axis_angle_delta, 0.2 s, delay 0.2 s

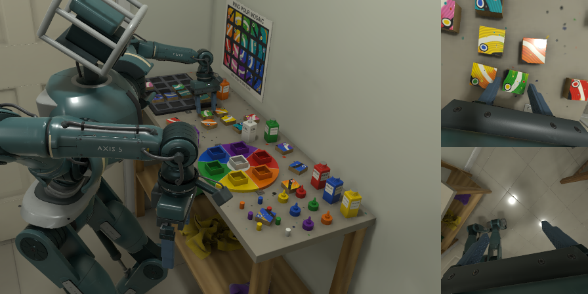R 361 -411 301, 0 0 -100, 0 -100 0, 110. L 225 622 35, 12 -15 -98, -79 -61 0, 57. Base. Camera 513 -1056 923, -11 84 -53, 98 17 7

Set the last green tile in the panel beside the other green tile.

right position: 0.0 0.0 0.0
left position: -0.1 0.0 -1.2; rotation: 0.60 -0.46 0.65 0.1; gripper: 4.0
base: 0.0 0.0 0.0
